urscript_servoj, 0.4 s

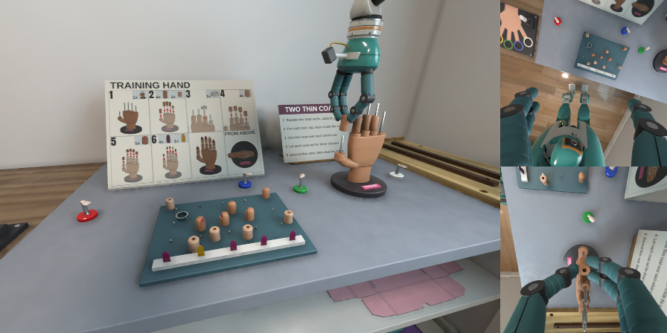R joints 83 84 -67 79 -83 87 -157, 520 -468 194, 5 0 -100, 99 -15 5, 9, tips 0 -15 145, 12 11 147, -12 12 146. L joints 129 28 -69 69 -67 105 -15, 435 -67 406, 0 0 -100, 0 -100 0, 126, tips 0 75 145, 12 -74 147, -12 -74 147. Torso joints 461. Base. Head -28 22. Camera 189 -44 265, 82 -44 -38, -47 -88 0
servoj([1.4570, 1.4693, -1.1676, 1.3756, -1.4501, 1.5105, -2.7434]) # right
rq_move(237) # right
set_thumb([0.000, -0.015, 0.145]) # right
set_index([0.012, 0.011, 0.147]) # right
set_middle([-0.012, 0.012, 0.146]) # right
servoj([2.2522, 0.4817, -1.2037, 1.2093, -1.1745, 1.8397, -0.2650]) # left
rq_move(0) # left
set_thumb([0.000, 0.075, 0.145]) # left
set_index([0.012, -0.074, 0.147]) # left
set_middle([-0.012, -0.074, 0.147]) # left
set_torso([0.461])
set_base([0.000, 0.000, 0.0000])
set_head([-0.4886, 0.3845])

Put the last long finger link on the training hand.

servoj([1.4485, 1.4702, -1.1701, 1.3760, -1.4552, 1.4994, -2.7448]) # right
rq_move(255) # right
set_thumb([0.000, -0.008, 0.143]) # right
set_index([0.012, 0.005, 0.145]) # right
set_middle([-0.012, 0.008, 0.145]) # right
set_head([-0.4905, 0.3833])
